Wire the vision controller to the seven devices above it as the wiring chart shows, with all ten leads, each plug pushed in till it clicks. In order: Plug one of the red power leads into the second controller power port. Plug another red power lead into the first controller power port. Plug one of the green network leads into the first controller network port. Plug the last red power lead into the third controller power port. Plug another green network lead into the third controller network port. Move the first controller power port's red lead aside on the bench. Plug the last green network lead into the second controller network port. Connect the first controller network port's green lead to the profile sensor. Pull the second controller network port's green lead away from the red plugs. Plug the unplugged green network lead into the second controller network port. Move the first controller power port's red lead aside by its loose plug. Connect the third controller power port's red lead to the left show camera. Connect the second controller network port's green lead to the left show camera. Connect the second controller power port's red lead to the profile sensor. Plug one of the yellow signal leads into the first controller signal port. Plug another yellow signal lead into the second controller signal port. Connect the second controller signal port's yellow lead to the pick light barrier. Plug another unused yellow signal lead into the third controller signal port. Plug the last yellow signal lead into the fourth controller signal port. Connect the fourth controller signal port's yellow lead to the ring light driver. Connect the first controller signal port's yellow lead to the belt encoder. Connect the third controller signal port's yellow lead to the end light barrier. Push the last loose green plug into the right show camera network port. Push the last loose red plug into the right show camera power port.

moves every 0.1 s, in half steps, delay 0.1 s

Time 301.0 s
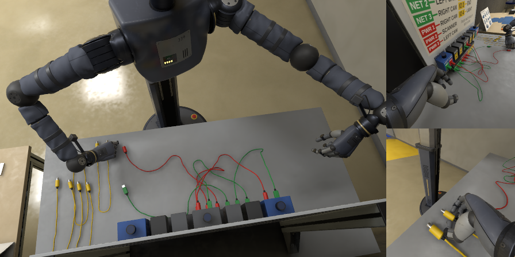C566 R402779352482591538591501541008t518531606i518563608m507544574r490540566l478539560e356683367 L612704326460588524550500586016t515475625i515431625m506457574r490460566l479461560e601673397

Ri501495500
Rt500501500i501495500
Rt500499499i500498499
Rt501504497i501495497m500500497r500500497l500500498
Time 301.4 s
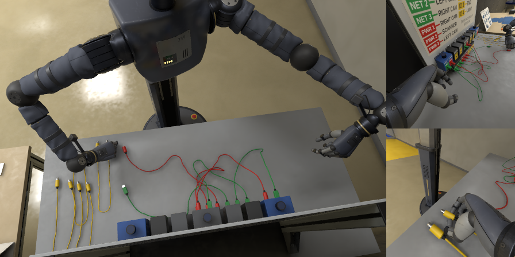C566 R402779352482591538591501541005t518531606i518560608m507544574r490540566l478539560e356683367 L612704326460588524550500586016t515475625i515431625m506457574r490460566l479461560e601673397

Rt501509495i501492495l501500497
R500496500t501505498i501496498m500500497r500500497
R500488500t500504499i501495498m500500497r500500497l501501497
R500480500m500500497r500500497e495476489
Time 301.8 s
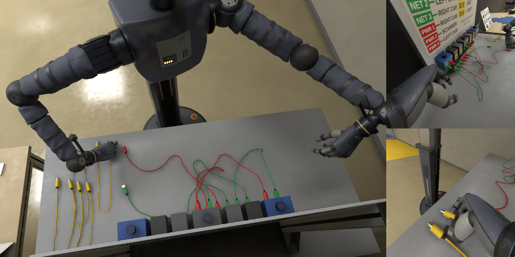C566 R402778352482591538591501541003t518533605i518559607m507544570r490540563l479540556e356682366 L612704326460588524550500586016t515475625i515431625m506457574r490460566l479461560e601673397

R500472500m500500497r500500497l500500498
R499462498m500500497r500500497l500500498
R500452500
R501458502m500500497r500501497l500501498e491478514
